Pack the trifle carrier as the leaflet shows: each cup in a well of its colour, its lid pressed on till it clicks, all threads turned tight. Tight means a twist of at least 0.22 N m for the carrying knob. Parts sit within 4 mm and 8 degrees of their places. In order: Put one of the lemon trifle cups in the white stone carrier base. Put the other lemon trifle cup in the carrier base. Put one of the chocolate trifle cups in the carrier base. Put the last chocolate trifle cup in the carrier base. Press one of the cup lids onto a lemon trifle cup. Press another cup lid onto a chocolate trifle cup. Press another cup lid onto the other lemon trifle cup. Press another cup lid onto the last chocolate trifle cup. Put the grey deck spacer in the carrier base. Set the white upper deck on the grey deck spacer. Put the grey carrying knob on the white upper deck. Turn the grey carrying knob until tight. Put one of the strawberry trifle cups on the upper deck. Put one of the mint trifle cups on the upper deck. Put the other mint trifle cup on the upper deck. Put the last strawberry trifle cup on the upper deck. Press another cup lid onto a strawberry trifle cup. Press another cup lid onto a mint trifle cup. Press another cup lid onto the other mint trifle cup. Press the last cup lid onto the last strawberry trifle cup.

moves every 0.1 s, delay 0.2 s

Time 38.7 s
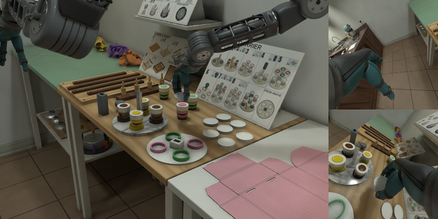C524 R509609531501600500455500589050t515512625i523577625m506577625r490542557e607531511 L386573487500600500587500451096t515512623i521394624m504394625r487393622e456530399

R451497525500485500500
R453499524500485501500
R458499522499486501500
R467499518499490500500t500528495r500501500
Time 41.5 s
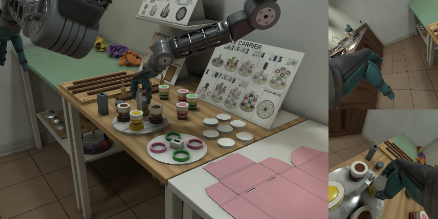C524 R478623547500600500430500571049t515512625i523576625m506577625r490543556e580539525 L386573488500600500587500451096t515512623i521394624m504394625r487393622e456530399

R502504499t499500500i500500501m500499500
R501502499t500498500i500502500m500502500
R501500499t500497500i500504500m500504500
Rt500491500i500512500m500511500r500499502
R501497500t500489500i500516500m500516500r500498506
R505489499500502500500t500494500i500511500m500511500r500497507
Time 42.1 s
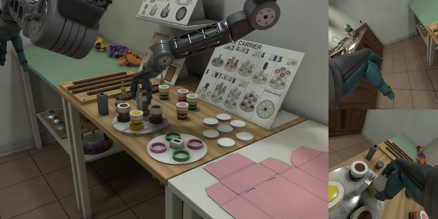C524 R478623547501600500430500571061t515506624i524582626m506582625r490543556e580539525 L386573487501600500587499451096t515512623i521394624m504394625r487393622e456530399

R513481497500505500500t500499500i500504500m500504500r500499506
R528480493500510500500r500500504
R541483490500514500500i500499500e536493486
R550488488500516500500
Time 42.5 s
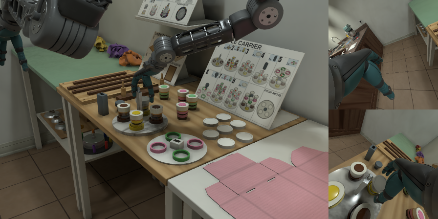C524 R484617546500600500435500576077t515501624i524593626m506593625r490541564e586538523 L386573487501600500587500451096t515512623i521394624m504394625r487393622e456530399

R553491488500517500500
R554496486500517499500
R554499485500517499500e534485474
R554505486501517499500e531484474
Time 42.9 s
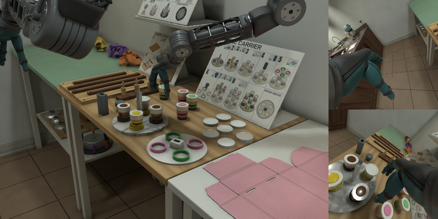C524 R502613541500600499451500587076t515501625i524592626m506593625r490541565e602533514 L386573487501600500587499451096t515512623i521394624m504394625r487393622e456530399

R553510488501517500500e527484473
R551518487500517500500e520487472
R548524488500517500500e514490474
R543529489500517499500e507495476
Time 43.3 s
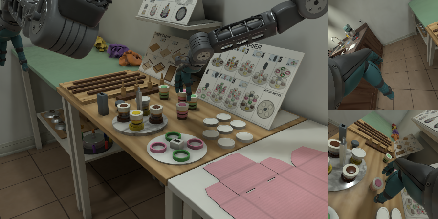C524 R524616535500600500473500596076t515501625i524592626m506593625r490541565e614527503 L386573487501600500587499451096t515512623i521394624m504394625r487393622e456530399

R537529491500515499500
R528524493500511500500
R519518495500507500500r500499501
R510510497500504500500
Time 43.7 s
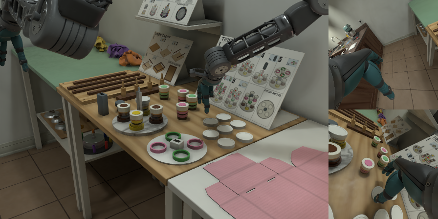C524 R542628531500600500497500600076t515501625i524592626m506593625r490541565e615525495 L386573487501600500587499451096t515512623i521394624m504394625r487393622e456530399

hold
hold
hold
R499509500t500504500i500496500m500495500
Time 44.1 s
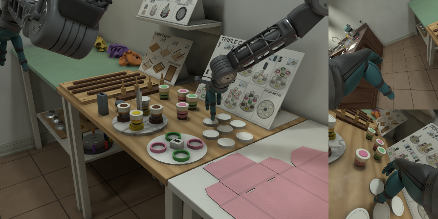C524 R544630530500600500500500600076t515501625i524592626m506593625r490540566e615525493 L386573487501600500587500451096t515512623i521394624m504394625r487393622e456530399

R499517500
R499521500t500504500i500496500m500495500
R500518500t500504500i500496500m500495500
R500512500t500504500i500496500m500495500
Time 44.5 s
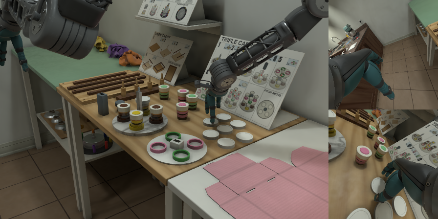C524 R544636530500600500500500600068t515504625i523588626m506588625r490540566e612528493 L386573487500600500587500451096t515512623i521394624m504394625r487393622e456530399

R500505500t500504500i500496500m500495500
R500502500t500504500i500496500m501495500
Rt500504500i500496500m501495500
R500500500t500504500i500495500m500495500
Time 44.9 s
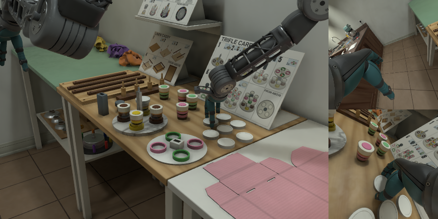C524 R544639530500600500500500600058t515509625i523583626m506581625r490540566e610529493 L386573487501600500587500451096t515512623i521394624m504394625r487393622e456530399

R500499500t500499500i500495500m500499500
Ri500495500m500501500
R500499500t500505500i500499500m500498500
R500498500t501517498i500495499m500493498r500501498
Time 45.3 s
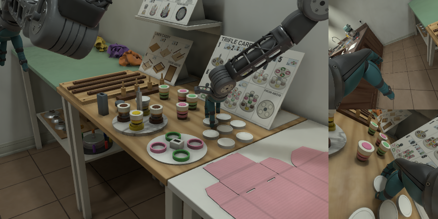C524 R544639530500600500500500600055t515509625i524578626m506579625r490540566e610529493 L386573487501600500587499451096t515512623i521394624m504394625r487393622e456530399

R500497500t501526496i499491498m499488497r500500497
R496489500500497500500t501527496i499488498m499487497r500500497
R491480500500493500500t501527495i499486498m500485497r500500497e509493508
R482468500500488500500r500500497e513491514
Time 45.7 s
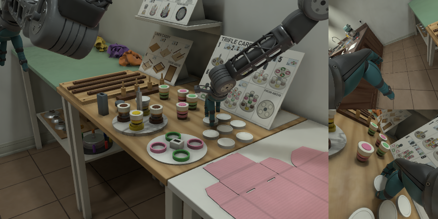C524 R543637530500600500499500600050t515513624i524578625m506578625r490540564e611528493 L386573487501600500587500451096t515512623i521394624m504394625r487393622e456530399

R474460500500484500500r500500497e513490518
R468455499500481500500t502527495r500500497e511492521
R465455499500480500500e507494524
R460459499500480500500r500501497e500499526
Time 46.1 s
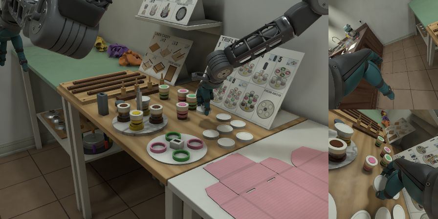C524 R534622530501600500478500598049t515513624i524577625m506578625r490540560e616524500 L386573487501600500587499451096t515512623i521394624m504394625r487393622e456530399

R455464499500480500500e492504527
R449477499500480501500e481512526
R446489499500480501500i498487498r500501499e472518525
R445497499500481500500e466520523
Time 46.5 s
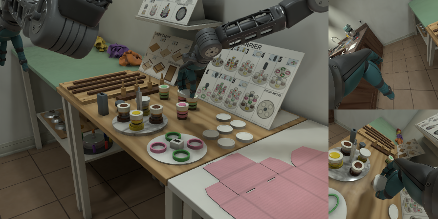C524 R516608529501600500452500588049t515513625i524577625m506578625r490541557e613526510 L386573487500600500587500451096t515512623i521394624m504394625r487393622e456529399

R449499499500483500500e465517521
R460500499499487500500r500501499e472512516
R473501500499491500500
R486504500
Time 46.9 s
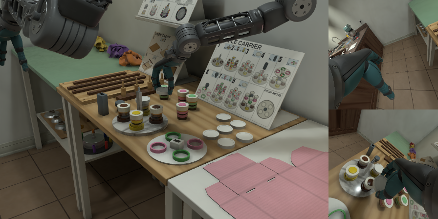C524 R495607529501600500431501573050t515513625i524577625m506578625r490543556e600533519 L386573487500600500587500451096t515512623i521394624m504394625r487393622e456530399

R495507499500498501500
R500508499
R500506500
R500503501
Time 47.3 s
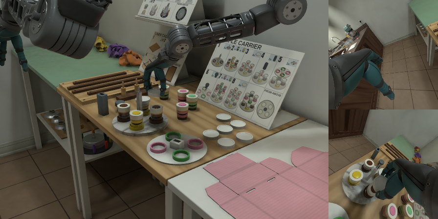C524 R492609529500600500429500571050t515513625i524577625m506578625r490543555e597534519 L386573487501600500587499451096t515512623i521394624m504394625r487393622e456530399

hold
hold
hold
R501510500
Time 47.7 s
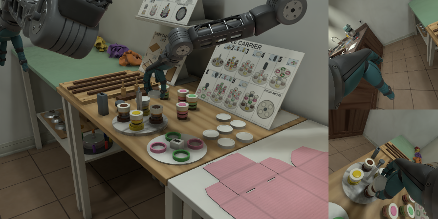C524 R492610529500600500429500571050t515513625i524577625m506578625r490543555e597534519 L386573487501600500587500451096t515512623i521394624m504394625r487393622e456530399

R501519500
R501523500
R500521500
R500517500
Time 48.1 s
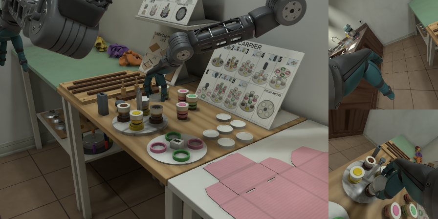C524 R493616529500600500429500571050t515513625i524577625m506578625r490543555e596535518 L386573487500600500587500451096t515512623i521394624m504394625r487393622e456530399

R500513500
R500509501
R501507500
R501506500
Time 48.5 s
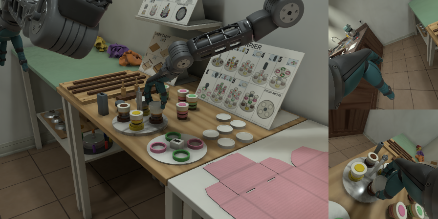C524 R493622530500600500429500571050t515513625i524577625m506578626r490543555e594536517 L386573487500600500587500451096t515512623i521394624m504394625r487393622e456530399

R502506500
R503508500500500499500
R503509499
hold
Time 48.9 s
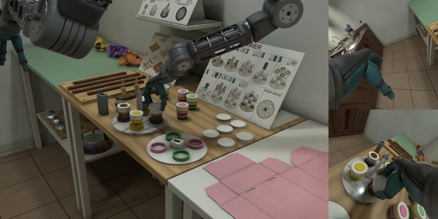C524 R492623530500600500429500571049t516513625i524577625m506577625r490543555e593537516 L386573487500600500587500451096t515512623i521394624m504394625r487393622e456530399

R504508500
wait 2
R503505500t500514498i499494499m500493498
R503504500t500501500i500500501m500500501
R502502500t500498500i500502500m500502500
R502501500t500496500i500504500m500504500
R500499500t500491500i500511500m500511500r500499503
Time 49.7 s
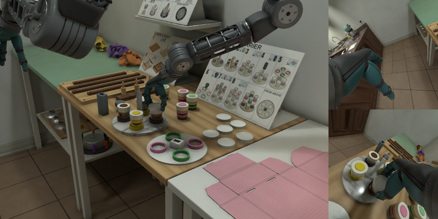C524 R492623530501600500429500571052t516511624i524578626m507578626r490543555e593537516 L386573487501600500587500451096t515512623i521394624m504394625r487393622e456530399

R501497499500501500500t499489500i499516500m500515500r500498506
R504489497500503500500t499494500i500510500m500510500r500497506e506497501
R512483494500505500500r500499506
R526481488500510500500i500499500r500500505
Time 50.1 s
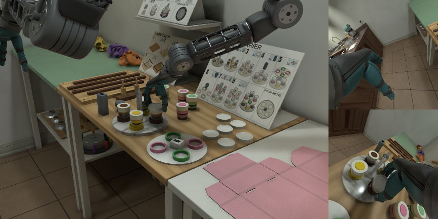C524 R493623529501600500430500571076t515501624i524592626m507592626r490541560e594537516 L386573487501600500587500451096t515512623i521394624m504394625r487393622e456530399

R538484481500514500500m500499500
R545487476500517500500
R547490476500518500500e531483468
R548497476500518500500e528482469
